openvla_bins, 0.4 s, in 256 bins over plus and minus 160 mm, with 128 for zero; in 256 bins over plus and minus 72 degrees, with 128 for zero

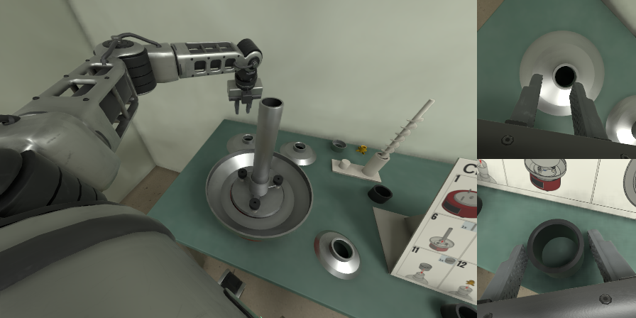R 627 392 271, -14 -8 99, 98 -12 13, 68. L 15 -191 620, -5 43 90, 99 -12 12, 32. Base. Head 35 45. Camera 494, 0 -71 -71

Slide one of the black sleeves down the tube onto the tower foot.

127 128 129 128 128 128 64 128 128 128 128 128 128 74 128 128 128 128 128
